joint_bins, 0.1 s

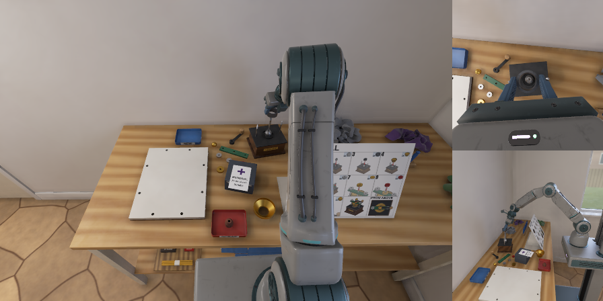R joints 1 41 -14 87 33 32 136, 723 -88 225, 43 7 -90, 15 -99 0, 46. Torso joints 591. Base. Head -3 49. Camera 2 147 800, 66 -3 -75, -5 -100 0

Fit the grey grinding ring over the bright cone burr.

130 132 131 130 131 122 124 84 128 128 128 128 128 128
